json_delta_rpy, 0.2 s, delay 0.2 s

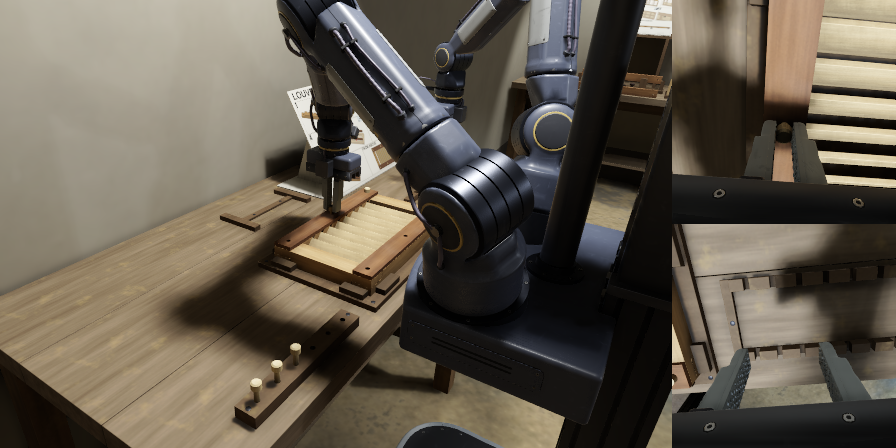R 325 -379 963, 0 0 -100, 0 -100 0, 60. L 442 -57 896, 0 1 -100, -100 0 0, 13. Base. Camera -97 773 1338, 48 -76 -44, -84 -55 2

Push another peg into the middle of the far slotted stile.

{"left": {"position": {"x": 0.1, "y": 0.7, "z": -4.8}, "grip": 0.00}}
